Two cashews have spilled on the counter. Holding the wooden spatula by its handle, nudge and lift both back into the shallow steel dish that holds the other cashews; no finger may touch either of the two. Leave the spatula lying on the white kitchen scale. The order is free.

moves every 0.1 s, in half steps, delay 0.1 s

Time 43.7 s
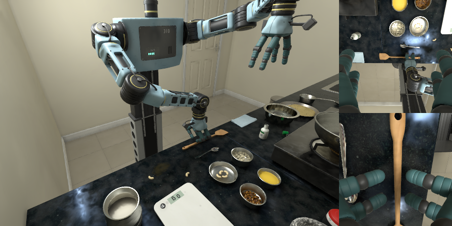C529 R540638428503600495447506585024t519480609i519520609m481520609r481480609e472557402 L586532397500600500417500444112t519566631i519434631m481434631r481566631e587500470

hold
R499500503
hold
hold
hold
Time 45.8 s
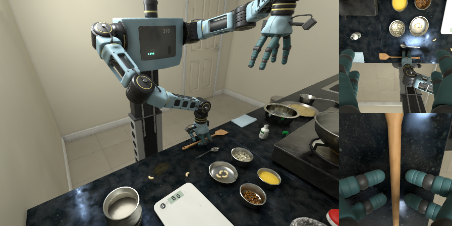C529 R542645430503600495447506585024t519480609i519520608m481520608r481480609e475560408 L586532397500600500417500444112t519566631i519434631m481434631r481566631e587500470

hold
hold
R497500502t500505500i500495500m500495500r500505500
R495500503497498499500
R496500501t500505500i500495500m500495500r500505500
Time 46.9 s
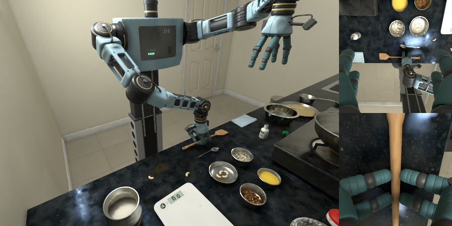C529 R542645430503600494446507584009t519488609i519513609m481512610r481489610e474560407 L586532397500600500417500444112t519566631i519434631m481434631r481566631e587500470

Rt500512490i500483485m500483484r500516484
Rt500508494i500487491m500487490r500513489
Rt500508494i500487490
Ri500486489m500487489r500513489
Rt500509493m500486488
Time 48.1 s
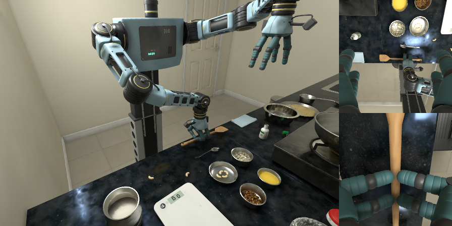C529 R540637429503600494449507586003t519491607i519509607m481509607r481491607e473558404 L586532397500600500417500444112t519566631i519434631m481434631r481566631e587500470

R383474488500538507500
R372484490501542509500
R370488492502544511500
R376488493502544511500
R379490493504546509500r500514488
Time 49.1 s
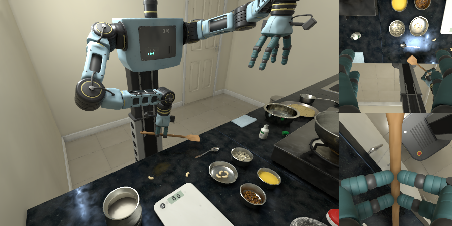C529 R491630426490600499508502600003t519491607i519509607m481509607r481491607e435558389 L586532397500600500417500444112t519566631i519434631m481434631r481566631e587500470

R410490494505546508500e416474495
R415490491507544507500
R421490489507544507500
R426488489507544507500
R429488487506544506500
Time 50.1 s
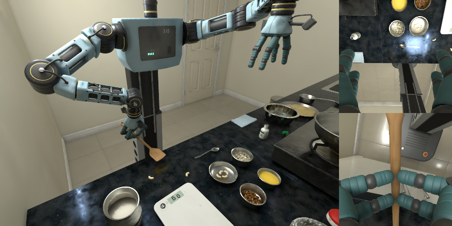C529 R459625419487598518569496572003t519491607i519509607m481509607r481491607e399543391 L586532397500600500417500444112t519566631i519434631m481434631r481566631e587500470

R467516476506530501500
R482524483503520501500
R493524490
R499516498
hold
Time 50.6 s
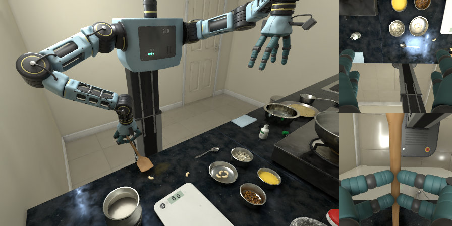C529 R454629415490597523581494559003t519491607i519509607m481509607r481491607e393538394 L586532397500600500417500444112t519566631i519434631m481434631r481566631e587500470

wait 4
R501500502
hold
hold
hold
R502504503
R501510502
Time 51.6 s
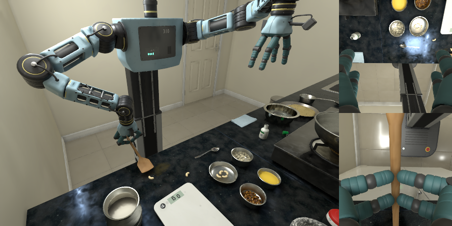C529 R454629415490597523581495559003t519491607i519509607m481509607r481491607e393539394 L586532397500600500417500444112t519566631i519434631m481434631r481566631e587500470

R504520499
R506524494
R510520482
R512510471
R512502463
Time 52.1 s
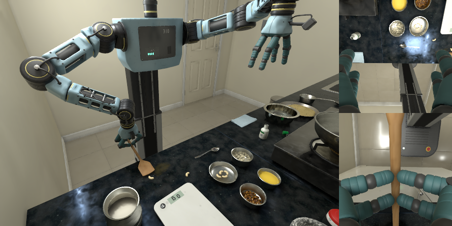C529 R455633414490597523581495559003t519491607i519509607m481509607r481491607e395541393 L586532397500600500417500444112t519566631i519434631m481434631r481566631e587500470

R513498461
R520498461t500508494r500514487
R526498459
R531498460
R534500461
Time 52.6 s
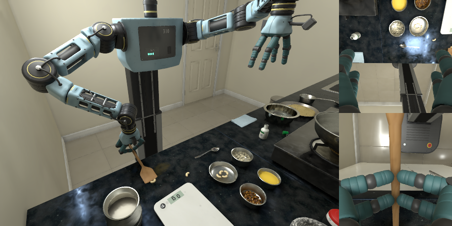C529 R459634405490597523581494559003t519491607i519509607m481509607r481491607e398542392 L586532397500600500417500444112t519566631i519434631m481434631r481566631e587500470

R536498460
R538494459500500500500e536506481
R538480456509500506500
R539464453518500512500
R540454452523500516500
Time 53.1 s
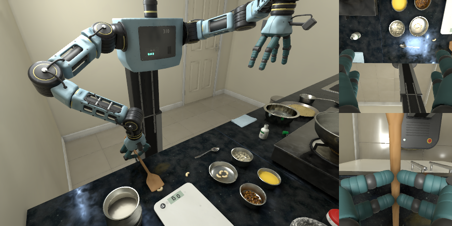C529 R466633396489596524581494559003t519491607i519509607m481509607r481491607e405544388 L586532397500600500417500444112t519566631i519434631m481434631r481566631e587500470

R540454455523500516500
R535466463515500512500
R527480473510500508500
R519500485500500500500
R510518493491500494500
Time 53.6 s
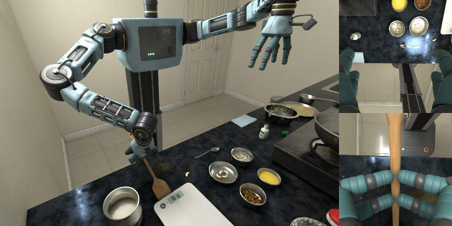C529 R474625386479590538581494558002t519491607i519509607m481509607r481491607e417545384 L586532397500600500417500444112t519566631i519434631m481434631r481566631e587500470

R504540502479500485500
R500558507470500479500
R501568509464500474500
R502568506465500472500
R502556503471500478500
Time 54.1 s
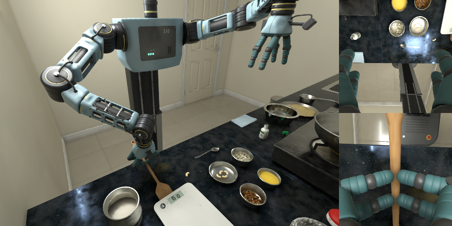C529 R476634386489597524581495559002t519491607i519509608m481509607r481491607e414547386 L586532397500600500417500444112t519566631i519434631m481434631r481566631e587500470

R502542503479500483500
R499524506
R495510510494500494500
R489502517
R484498523
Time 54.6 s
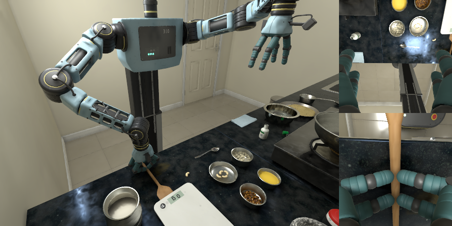C529 R476643386501600509580494560002t519491607i519509608m481509607r481491607e410549388 L586532397500600500417500444112t519566631i519434631m481434631r481566631e587500470

R480498528499500498500
R479496530496500498500
R478494529492500495500
R481490526490500492500
R487488520490500492500
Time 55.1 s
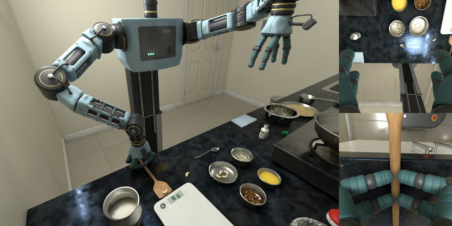C529 R472642391502600507580494560002t519491607i519509608m481509607r481491607e406548390 L586532397500600500417500444112t519566631i519434631m481434631r481566631e587500470

R493490514490500492500
hold
R498496504
hold
hold
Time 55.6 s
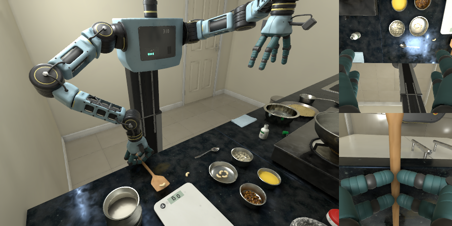C529 R471641393507600501580494560002t519491607i519509608m481509607r481491607e402546391 L586532397500600500417500444112t519566631i519434631m481434631r481566631e587500470

hold
R509494506500498500500
R518488510500494500500
R539482515500492500500e530506488
R555478522500488500500
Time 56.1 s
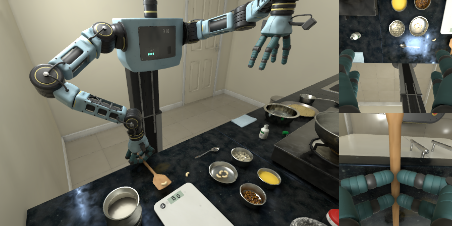C529 R472640394507600501579494561002t519491607i519509608m481509607r481491607e402546391 L586532397500600500417500444112t519566631i519434631m481434631r481566631e587500470

R569482524500486500500
R572490527500486500500
R574494526500486500500
R576496525500486500500
R575498523500486500500
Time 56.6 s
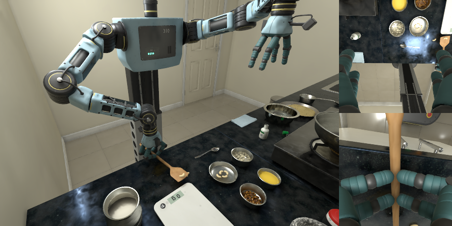C529 R487637399506600502572494569002t519491607i519509608m481509607r481491607e413550388 L586532397500600500417500444112t519566631i519434631m481434631r481566631e587500470

R576498522500486500500
R575498523500484500500
R576498522500484500500
R576498522500486500500
R576498522500486500500
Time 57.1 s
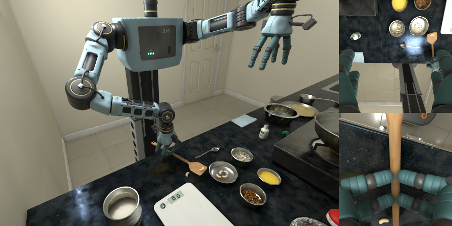C529 R504637403505600503564494577002t519491607i519509608m481509607r481491607e428556388 L586532397500600500417500444112t519566631i519434631m481434631r481566631e587500470

R576494517504486502500
R573490512507488507500
R567476497511492517500
R558464483518496527500
R545454478524498532500
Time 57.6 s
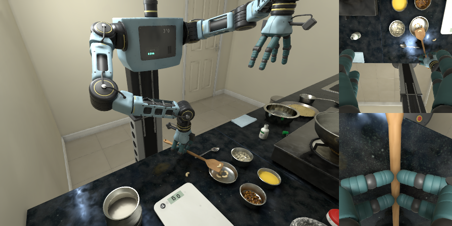C529 R520635405498600509558494582002t519491607i519509608m481509607r481491607e446558390 L586532397500600500417500444112t519566631i519434631m481434631r481566631e587500470

R533448481526500536500
R526440485526500536500
R523434487526500536500
R517444489520500530500
R510456493514500522500
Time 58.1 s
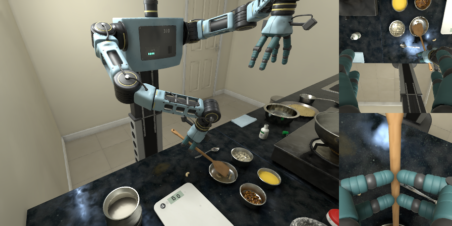C529 R527623401472592527559494581002t519491607i519509608m481509607r481491607e466552394 L586532397500600500417500444112t519566631i519434631m481434631r481566631e587500471

R498470501505500508500
R488478508499500498500
R474484522494508487500e443504461
R464488536494516480500m500486489r500514486
R462496544496526476500
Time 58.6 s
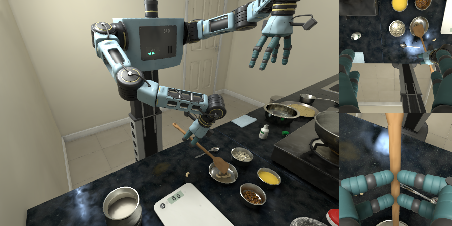C529 R526617403470591530561494579002t519491607i519509608m481509607r481491607e469550394 L586532397500600500417500444112t519566631i519434631m481434631r481566631e587500471

R467506545499534477500
R477516546502540477500
R482520545502540477500
R485520543501540476500
R489520541501540476500
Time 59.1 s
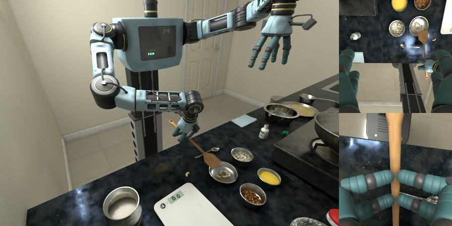C529 R521620412495594533577483561002t519491607i519509608m481509608r481491607e450555389 L586532397500600500417500444112t519566631i519434631m481434631r481566631e587500470

R492520539499540477500
R494522535498540475500
R495522532496540476500
R498524530495538477500
R501532523493534478500
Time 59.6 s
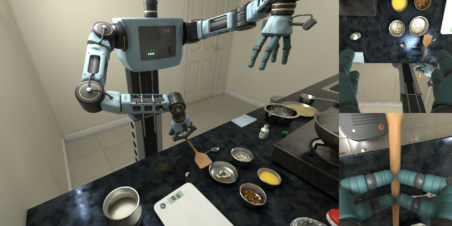C529 R520625419521593529588469537002t519491607i519509608m481509608r481491607e435560391 L586532397500600500417500444112t519566631i519434631m481434631r481566631e587500470

R502540518494530480500
R502540511496520486500
R502532503
R500518500
hold
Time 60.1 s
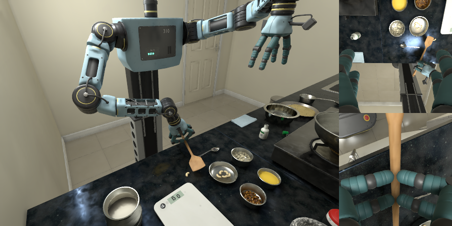C529 R521632422535591521589460523002t519491607i519509608m481509608r481491607e429565395 L586532397500600500417500444112t519566631i519434631m481434631r481566631e587500470

R498502501
hold
hold
R498504501
R498512501
R494522502
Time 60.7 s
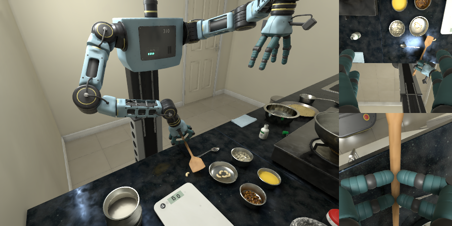C529 R521633421535591521589460523002t519491607i519509608m481509608r481491607e429565395 L586532397500600500417500444112t519566631i519434631m481434631r481566631e587500470

R488528500
R472524494
R456512488
R445502486
R440500484
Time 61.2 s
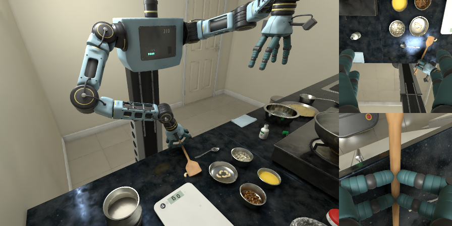C529 R516638420535591521589460523002t519491607i519509608m481509608r481491607e426565396 L586532397500600500417500444112t519566631i519434631m481434631r481566631e587500470

R440500484
R442500485
R444498484
R445500486
R455498489
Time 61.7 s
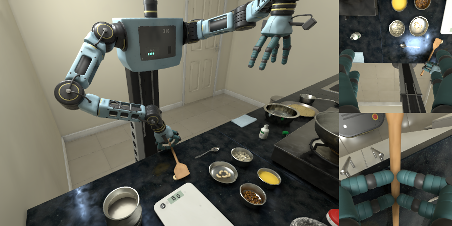C529 R504638416535591521589460523002t519491607i519509608m481509608r481491607e414561395 L586532397500600500417500444112t519566631i519434631m481434631r481566631e587500470

R466498491
R483490497e490484492
R493484500501500502500
R483474504501492509500
R464468504501484516500
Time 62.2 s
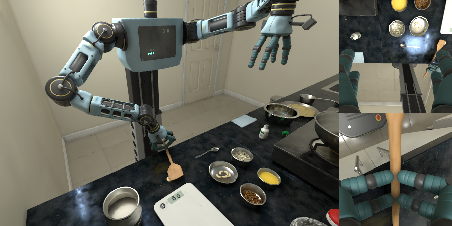C529 R498636415535591521589461523002t519491607i519509608m481509608r481491607e409557394 L586532397500600500417500444112t519566631i519434631m481434631r481566631e587500470

R442470502501476523500
R426478500500470529500
R421484499498468530500
R420488498498466530500
R423488495498466530500
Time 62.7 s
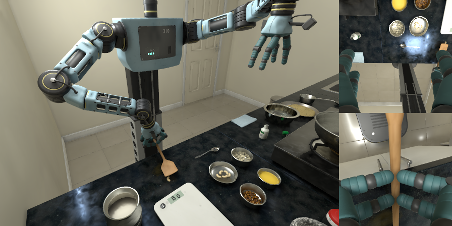C529 R484631415514596525589477540002t519491607i519509608m481509608r481491607e406551392 L586532397500600500417500444112t519566631i519434631m481434631r481566631e587500470

R426488493495468529500
R441490493495474525500
R456492495496480519500
R475496498498488511500
hold
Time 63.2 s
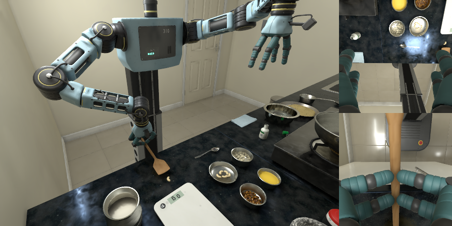C529 R471629413492597523582493557002t519491607i519509608m481509608r481491607e405548390 L586532397500600500417500444112t519566631i519434631m481434631r481566631e587500470

R496498501
hold
hold
R500504500
R501510497
R499518496
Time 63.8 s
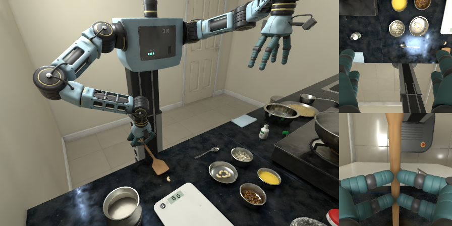C529 R470630413490597523581494559002t519491607i519509608m481509608r481491607e405548390 L586532397500600500417500444112t519566631i519434631m481434631r481566631e587500470

R502524492
R510522486
R521514481t500508495i500486488m500486488
R530504480
R533500478500500500500
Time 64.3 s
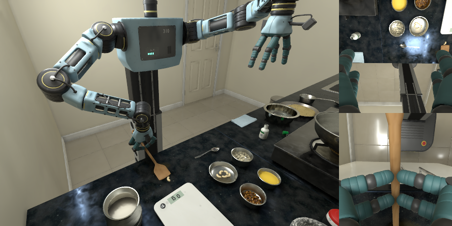C529 R472634409490597523581494559002t519491607i519509608m481509608r481491607e407550390 L586532397500600500417500444112t519566631i519434631m481434631r481566631e587500470

R536492474503500501500
R536484467505500504500
R533472459511500510500
R533464455517500515500
R533458452520500516500
